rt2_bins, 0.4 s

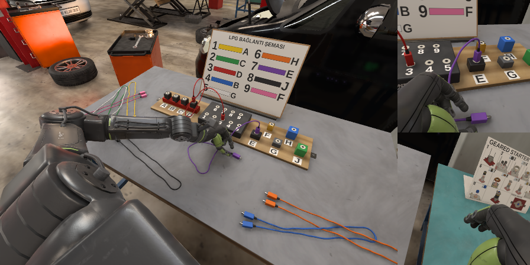R 495 -393 1036, 4 17 -98, 98 -17 1, 96, tips 15 -12 123, 21 106 124, 4 106 125, -13 107 122, -28 104 102. L 477 252 856, 17 -62 -77, -96 -27 0, 12, tips 15 -28 124, 15 -66 125, 7 -43 74, -10 -40 66, -21 -39 60. Base. Head 42 45. Camera 82 54 1377, 53 47 -71, 66 -75 0

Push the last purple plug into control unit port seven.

0 128 128 128 128 128 128 0 128 128 128 128 128 128 128 128 128 128 128 128 128 128 128 135 124 122 128 127 98 223 128 128 128 128 128 128 128 128 128 128 128 128 128 128 128 128 128 128 128 128
